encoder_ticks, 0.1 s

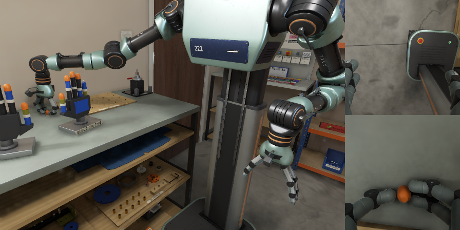R joints 39 43 38 30 -84 35, 504 -648 852, 2 -5 -100, 38 -92 5, 17, tips 0 -18 130, 12 16 131, -12 17 131. L joints -53 14 141 9 -88 101, 150 261 806, 0 0 -100, 0 -100 0, 126, tips 0 75 145, 12 -74 147, -12 -74 147. Torso joints 746. Base. Camera 744 417 1226, -66 -66 -36, -71 70 4
2491,2534,2484,2392,1091,2450,17,0,-18,130,12,16,131,-12,17,131,1448,2212,3652,2147,1052,3199,126,0,75,145,12,-74,147,-12,-74,147,746,0,0,2048

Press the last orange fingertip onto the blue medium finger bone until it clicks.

2491,2534,2484,2392,1091,2451,9,0,-14,130,12,10,131,-12,12,131,1449,2212,3652,2147,1052,3199,126,0,75,145,12,-74,147,-12,-74,147,746,0,0,2048
